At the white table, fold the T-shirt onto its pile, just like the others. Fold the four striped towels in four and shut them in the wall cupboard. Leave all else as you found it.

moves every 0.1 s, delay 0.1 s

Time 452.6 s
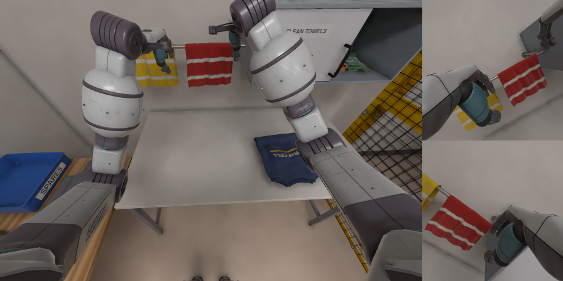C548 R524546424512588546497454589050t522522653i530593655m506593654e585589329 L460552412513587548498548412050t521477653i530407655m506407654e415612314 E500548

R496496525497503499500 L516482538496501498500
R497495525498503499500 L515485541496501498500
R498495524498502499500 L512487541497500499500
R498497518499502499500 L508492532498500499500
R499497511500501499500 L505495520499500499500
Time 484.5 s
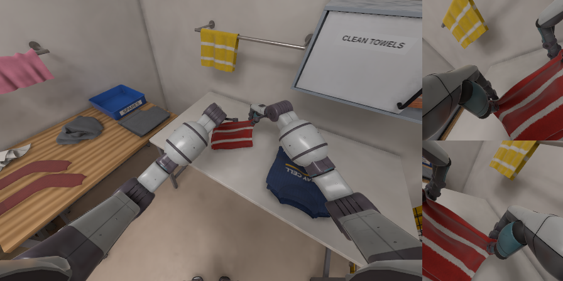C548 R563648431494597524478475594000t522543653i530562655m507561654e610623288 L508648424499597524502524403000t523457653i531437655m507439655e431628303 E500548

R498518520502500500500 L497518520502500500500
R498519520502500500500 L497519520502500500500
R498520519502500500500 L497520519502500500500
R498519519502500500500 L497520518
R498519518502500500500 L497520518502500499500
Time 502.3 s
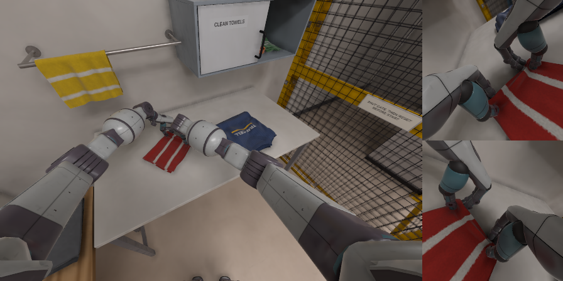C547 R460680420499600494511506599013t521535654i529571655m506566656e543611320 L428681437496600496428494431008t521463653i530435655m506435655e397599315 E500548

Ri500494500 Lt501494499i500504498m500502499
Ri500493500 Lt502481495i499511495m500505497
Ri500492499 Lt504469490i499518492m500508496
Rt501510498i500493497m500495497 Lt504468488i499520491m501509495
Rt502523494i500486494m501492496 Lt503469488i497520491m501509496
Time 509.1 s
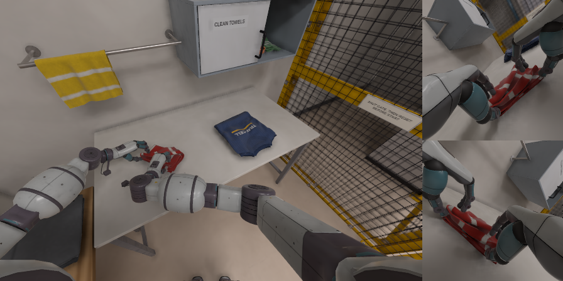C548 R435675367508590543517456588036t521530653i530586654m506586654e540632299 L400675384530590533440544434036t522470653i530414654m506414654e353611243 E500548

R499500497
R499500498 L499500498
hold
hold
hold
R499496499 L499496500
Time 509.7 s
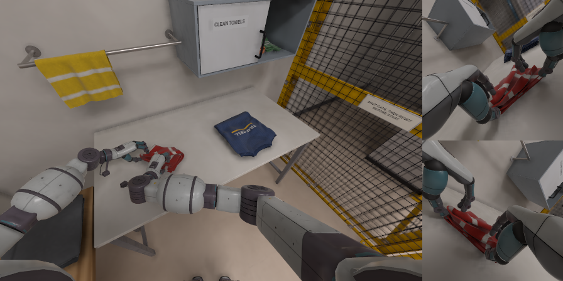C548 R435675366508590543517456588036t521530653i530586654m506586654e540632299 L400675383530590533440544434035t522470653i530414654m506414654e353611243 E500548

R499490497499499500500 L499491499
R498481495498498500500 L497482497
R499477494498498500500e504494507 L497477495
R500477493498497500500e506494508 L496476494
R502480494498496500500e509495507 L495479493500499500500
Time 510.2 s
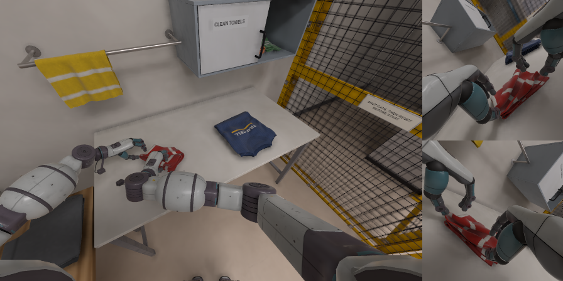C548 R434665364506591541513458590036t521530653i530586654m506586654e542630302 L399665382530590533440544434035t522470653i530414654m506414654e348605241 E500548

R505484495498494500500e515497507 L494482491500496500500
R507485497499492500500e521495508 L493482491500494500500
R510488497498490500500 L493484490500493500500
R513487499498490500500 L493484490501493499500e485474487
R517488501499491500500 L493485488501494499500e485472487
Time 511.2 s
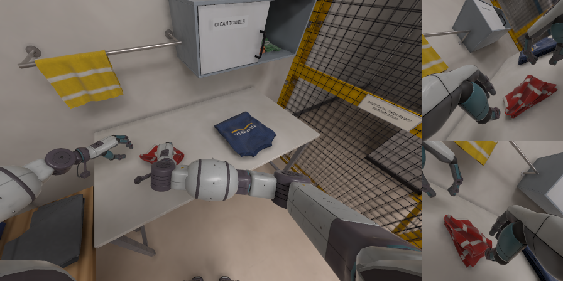C548 R451652363493593537480463591036t521530653i530586654m506586654e574622308 L389648368521589540458546422035t522470653i530414654m506414654e333574227 E500548

R529493507499491500500e543483502 L491490486500494500500
R529495507499492500500e540482501 L491493486500494499500
R527497507499493500500e537485499 L491495487500495499500
R523498506498494500500e532487498 L493497488500496500500
R521497506499495500500e528487498 L494497490501497500500
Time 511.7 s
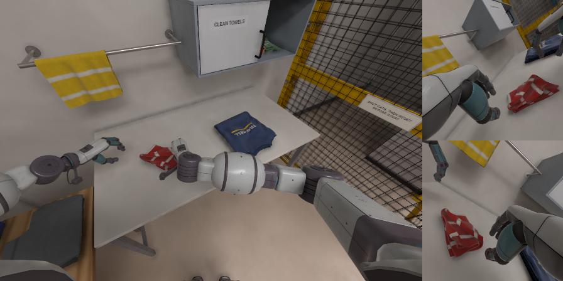C548 R464650366489593534469464588036t521530653i530586654m506586654e594614308 L384645362518589542466546418035t522470653i530414654m506414654e329559223 E500548

R521497506499495500500e527487497 L494497491501497500500
R522499506499495500500e527488496 L493499490500497500500
R523498507499495500500e528486496 L494497490500497500500
R525500508499495500500e528484495 L494499490500496500500e499489493
R524499507499495501500e527484494 L493499490500496500500e500492491
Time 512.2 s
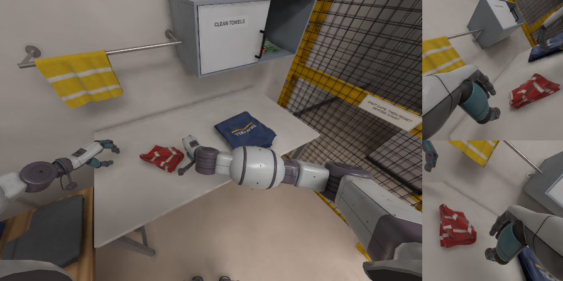C548 R476649370486594532461465585036t521530653i530586654m506586654e608607306 L381643357516588544471547417035t522470653i530414654m506414654e328554218 E500548

R520500506499496501500 L494499491500497500500e500497489
R515500504499497500500 L495501493500498500500e500498492
R508500502 L497500497e500499497
Le500499499
hold
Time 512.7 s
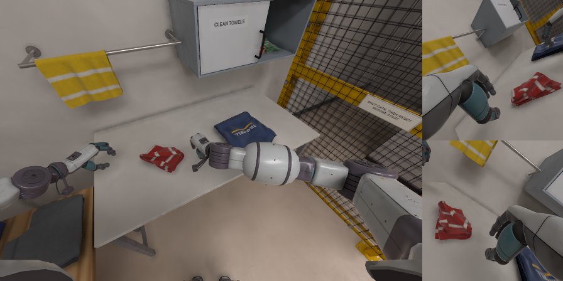C548 R483649371484594530457466583036t521530653i530586654m506586654e616603305 L379643354514588545474547416035t522470653i530414654m506414654e329553214 E500548

hold
hold
R500500500
R500500500 L500501499
L501501499
hold
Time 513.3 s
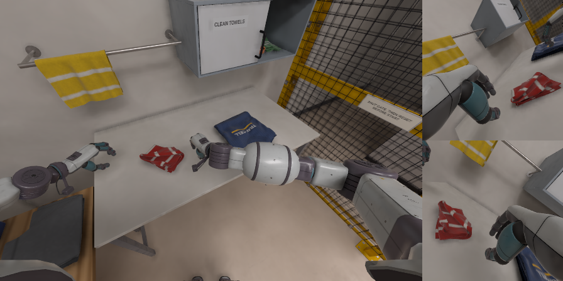C548 R483649371484594530457466584036t521530653i530586654m506586654e616603305 L379643354514588545474547416035t522470653i530414654m506414654e329554214 E500548

hold
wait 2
L500499499
R499500500 L501497498
L502496497501501499500
L503495495502502499500
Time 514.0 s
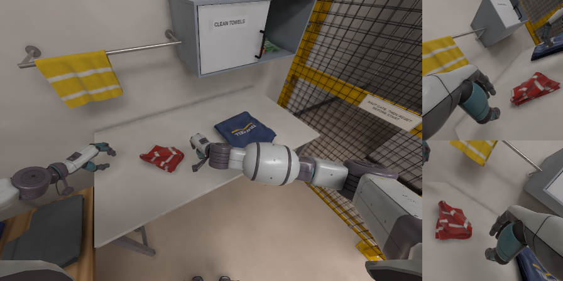C548 R483648371484594530457466583036t521530653i530586654m506586654e615603305 L379643353514588545473547416035t522470653i530414654m506414654e329554213 E500548

L504494494502502499500
L505493493502503498500
L506493492502503498500
L506494491502502499500e509523479
L506495490502502499500e511527476
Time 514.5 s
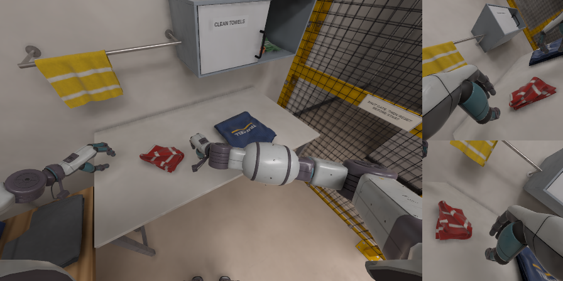C548 R483649371484594530457466584036t521530653i530586654m506586654e615603305 L382639350519586548471551419035t522470653i530414654m506414654e332563203 E500548

L507495490502502499500e514533473
L507496490501502499500e516535476
L507497491501501500500e518537476
L507500492e521540478
L506502493500499501500e523541479
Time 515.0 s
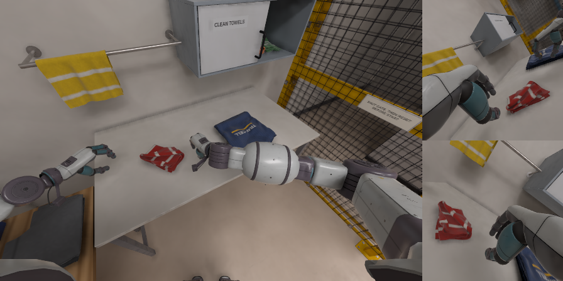C548 R483649371484594530457466584036t521530653i530586654m506586654e615603304 L386637344520585549469553421035t522470653i530414654m506414654e340581190 E500548

R500495502 L506498497500498501500e524541483
L505505496499497501500e526541487
L504502499500496502500e530544490
L503502501499494502500e530542493
L502506502498493501500e530540496
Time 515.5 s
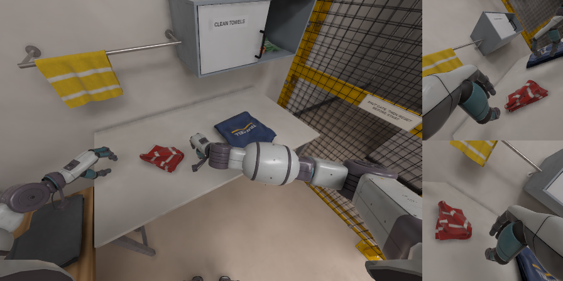C548 R483649371484594530457466584036t521530653i530586654m506586654e615603305 L389639343515586550473552419035t522470653i530414654m506414654e355604184 E500548

L501502504499492501500
L500502505499491501500
L500501505500490501500
L500500506500490500500
L499499506499491500500e527528507
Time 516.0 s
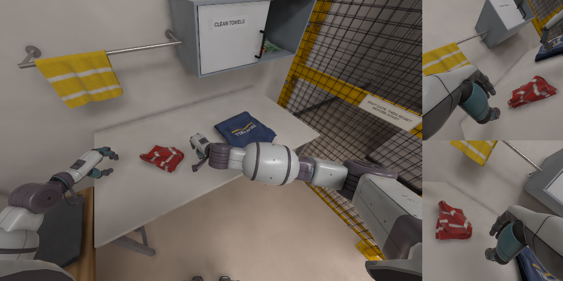C548 R483649371484594530457466584036t521530653i530586654m506586654e615603305 L389640346506586550485551415035t522470653i530414654m506414654e372624185 E500548

L498499506499491500500e523523508
L498499505500491500500e524521507
L498498505500492499500e523520507
L499497504500493499500e519516507
L499499502500494500500e515512505
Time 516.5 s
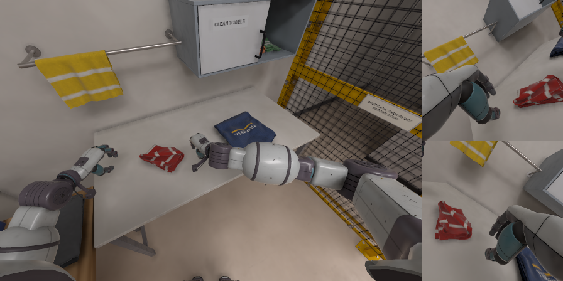C548 R483648371484594530457466584036t521530653i530586654m506586654e615603305 L387639349500587550499550413035t522470653i530414654m506414654e384634189 E500548

L499498502501496500500
L499500501500498500500
L500500501500499500500
hold
L500500500
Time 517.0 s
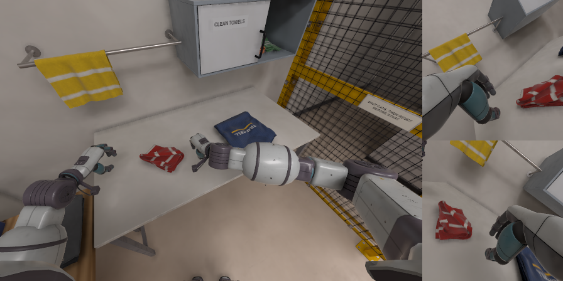C548 R483648371484594530457466583036t521530653i530586654m506586654e616603305 L387639349498587550504550413035t522470653i530414654m506414654e387637190 E500548

hold
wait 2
R495500500499501500500t500497500i500503500m500503500
R489500500497504499500t500495500i500505500m500505500
R480501502495508499500
R473501503493511498500
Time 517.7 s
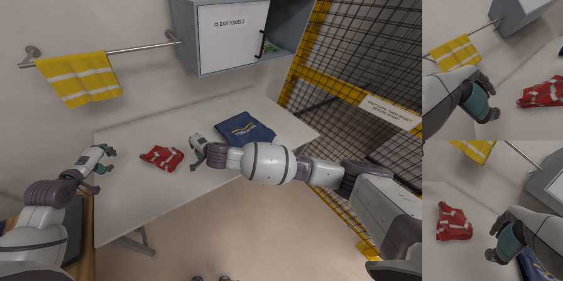C548 R479648371486595528460469586043t521526653i530589654m506590654e609605307 L387638349497587550504550414035t522470653i530414654m506414654e387637190 E500548

R469503503492512498500e454510519
R468503503492513498500e451508519
R469505502492513497500
R470506502492513497500
R471507502492513497500
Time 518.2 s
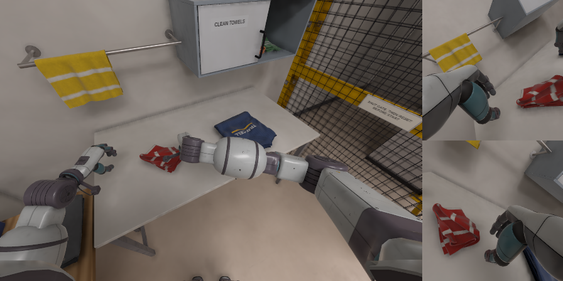C548 R464651372494599515480484597046t521525653i530591654m506591654e583611316 L387639349497587550504550413035t522470653i530414654m506414654e387637190 E500548

R471508502492513498500e451506508
R472509502492513498500
R473510502492513497500
R473514501491513498500
R473517502491512500500
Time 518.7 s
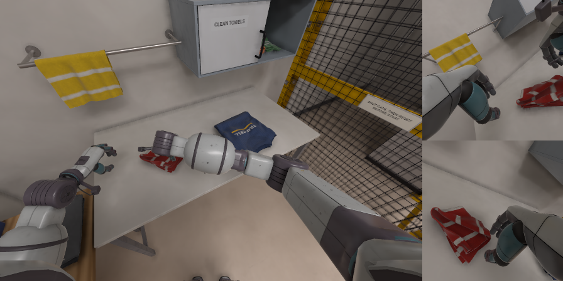C548 R449656373500600499504501600046t521525653i530591654m506591654e557615318 L387639349497587550504550413035t522470653i530414654m506414654e387637190 E500548

R475524502490511502500e461506495
R478528502491511502500e466505494
R486530501493509501500
R494530501496506501500
R500525501
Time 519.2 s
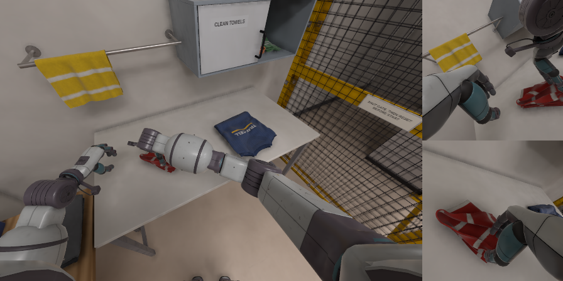C548 R438670373496598482523518595046t521525653i530591654m506591654e541618314 L387639349498587550504550413035t522470653i530414654m506414654e387637190 E500548

R501517500
R500507500500500500500
R500502500500500500500
hold
hold
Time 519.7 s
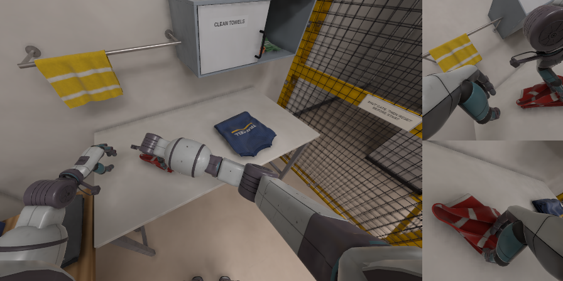C548 R438677373495598481525519595046t521525653i530591654m506591654e541620312 L387639349498587550504550414035t522470653i530414654m506414654e387637190 E500548

R499500497
R497500494e500499501
R494501489e500495505
R493501486e501492507
R492500484e499495505
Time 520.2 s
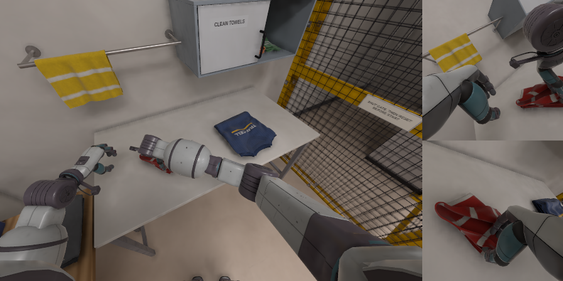C548 R436677369495598482525519595046t521525653i530591654m506591654e541618314 L387639349498587550504550414035t522470653i530414654m506414654e387637190 E500548

R492500484e498494505
R492501484e499491508
R492499486e499487510
R493501485e498487510
R494500487e498486510
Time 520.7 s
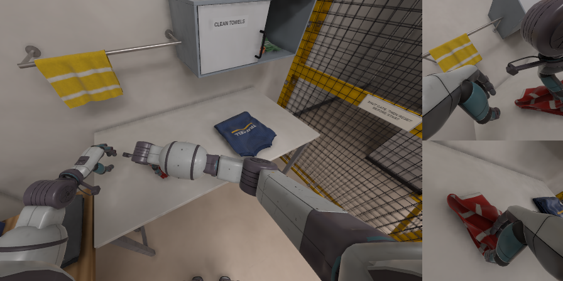C548 R432677361495598482525519595046t521525653i530591654m506591654e540613318 L387639349498587550504550414035t522470653i530414654m506414654e387637190 E500548

R494500488i501500500e497489508
R494500488e496493506
R494500488e496498502
R495499489e496500499
R495499490
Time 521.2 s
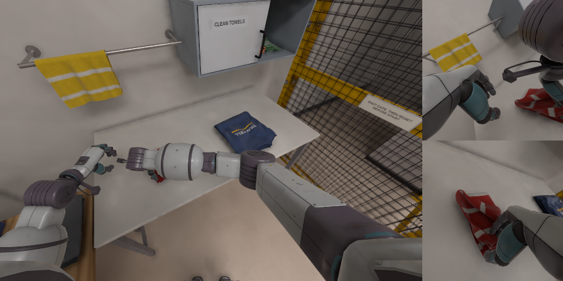C548 R429677354495598482524519595046t521525653i530591655m506591654e539610320 L387639349498587550504550413035t522470653i530414654m506414654e387636190 E500548

R495498491i499500500
R496492492
R497486494500499500500
R498485496502498500500
R499486498503496499500
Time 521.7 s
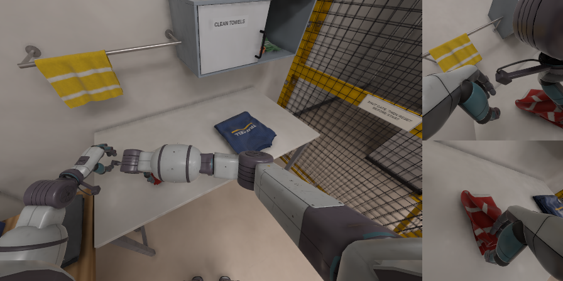C548 R427672350495598482524518595046t521525653i530592654m506591654e538609320 L387639349498587550504550414035t522470653i530414654m506414654e387637190 E500548

R500485500504495499500
R501484501504495499500e503489509
R501485501504496499500
R501486502503496499500
R501489502502496499500
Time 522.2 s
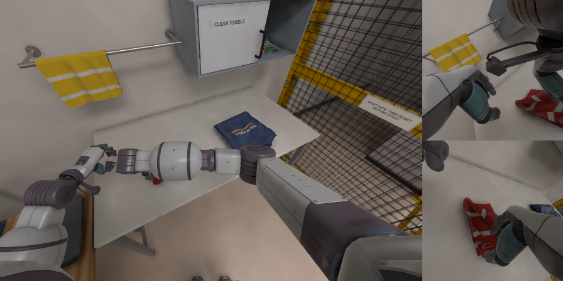C548 R427664350498599490516511598046t521525653i530592654m506591654e539605324 L387639349498587550504550414035t522470653i530414654m506414654e387637190 E500548

R500493501
R500497500501499500500
hold
hold
hold
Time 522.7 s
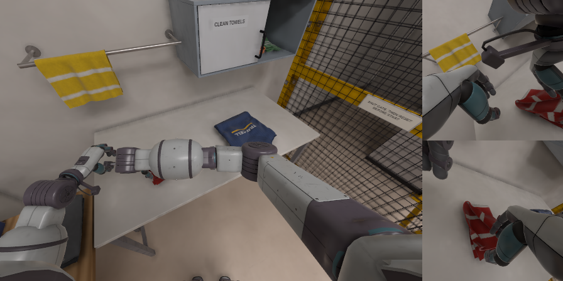C548 R427662351499600492513508599046t521525653i530592654m506591654e540604325 L387639349498587550504550414035t522470653i530414654m506414654e387637190 E500548

R501499506t500503500i500497500m500497500
R502497514500499500500t500505500i500495500m500495500
R505496525501497500500m500495500e507489507
R507496534502496500500t500504500i500495500m500496500e510486509
R509496540502495500500t500502500i500498500m500499500e511487509
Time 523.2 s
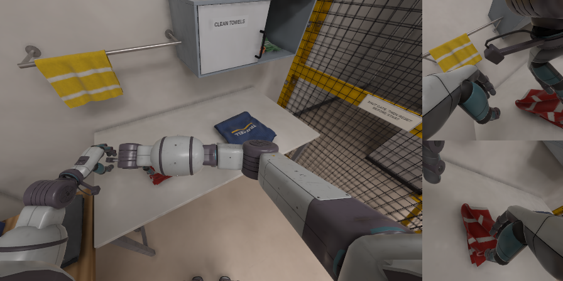C548 R429660361499600493509507599036t521530653i530586654m506586654e542600328 L387638349498586550504550414035t522470653i530414654m506414654e387637190 E500548

R510498541502495500500t501512498i500492499m500496499e511489508
R509498541503495500500t500501500i500499500m500499500e510489507
R509499540503495501500t500505499i500496499m500497499e509490506
R510502539503495501500t499495501i500503501m500501501e508492505
R510507539503496501500e507494503
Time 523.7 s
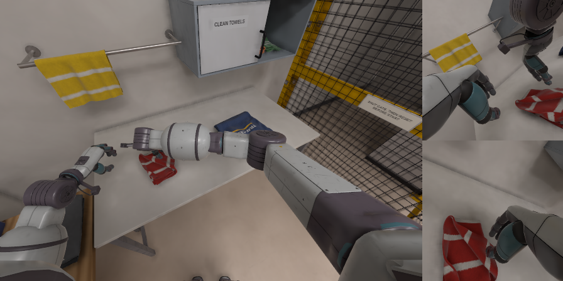C548 R434660383500600497499503600027t522535652i530581654m506583654e547594331 L387639349498587550504550414035t522470653i530414654m506414654e387637190 E500548

R510511539503496501500e504496502
R510514538503496500500t500499500e503499501
R510518536503496501500e501501500
R509520533503496501500
R507515525502497501500
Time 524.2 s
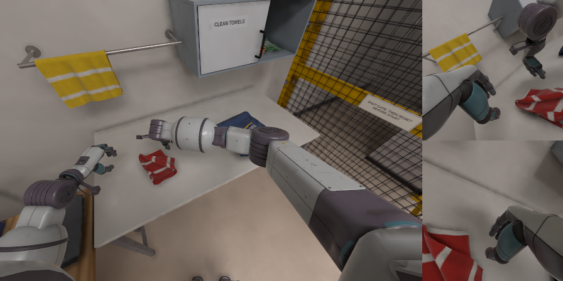C548 R438667401500600501493499600032t521532653i530584655m506584655e547593332 L387639349498587550504550413035t522470653i530414654m506414654e387637190 E500548

R504511514501498501500
R502505507
R501501502
R501500500501500500500
hold
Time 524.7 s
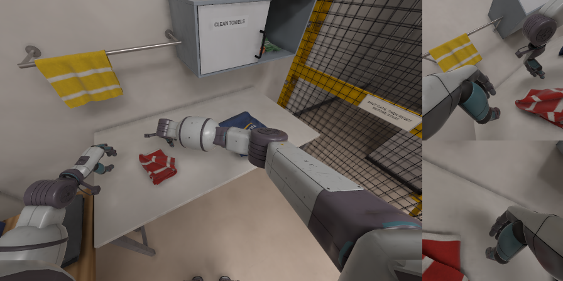C548 R440671407499600502490498599032t521532653i530584655m506584655e546594331 L387639349498587550504550414035t522470653i530414654m506414654e387637190 E500548

R501500501 L501500501t500499500i500501500m500501500
R505498504501499500500 L504502503498502500500t500498500
R512495508501498500500 L510504505497504500500t500491498i500506499m500502499
R522489516502496501500 L518507511494507500500t500499500i500501500m500500501
R531485522503493501500e533488506 L526509516492510501500t500494499i500504499m500502500
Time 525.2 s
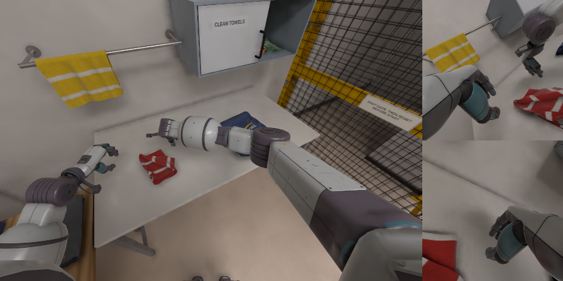C548 R444669410500600504488496599032t521532653i530584655m506584655e552592332 L390640351500588547500547412028t522465652i530418654m506415654e383635194 E500548

R535484524503492501500e536485506 L530511519490512501500t500504501i500498501m500500501
R533486522503492501500e534488504 L532514519489512501500
R528489519504492501500e529491502 L531515519490512501500
R522492515503493501500 L531515519490512500500i500499500
R518493513502495501500 L531515519491511501500
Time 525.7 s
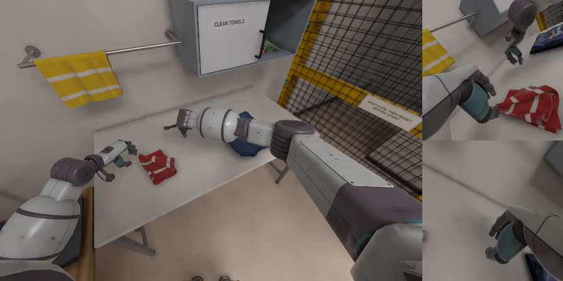C548 R460662421497599511474489596032t521532653i530584655m506584655e568586334 L407648360505595530480530407032t522468653i530416655m506415655e370630215 E500548

R515496512502496501500 L531516519493509502500
R513498510501497501500 L531518520494508502500
R512497509501498501500 L531518521494508502500
R512496509501498501500 L530519521494508502500e513507539
R510498508501497501500 L530520521494508502500
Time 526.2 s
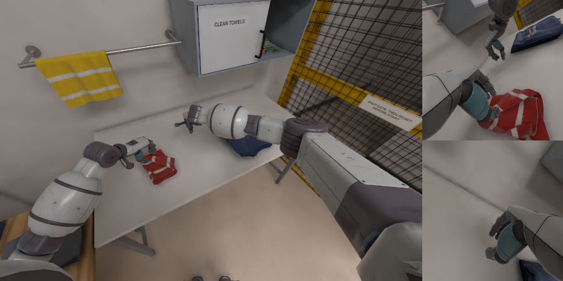C548 R467659427495599514468486594032t521532653i530584655m506584655e574585334 L423657370505599516463516408032t522468653i530416655m506415655e373632236 E500548

R508498506501497500500 L530521521494507502500
R507498505501498500500 L529520522494507503500
R505499504501498501500 L528522521494507503500
R504500503501498501500 L526520520494507502500
R502500501501498500500 L520515516496505501500
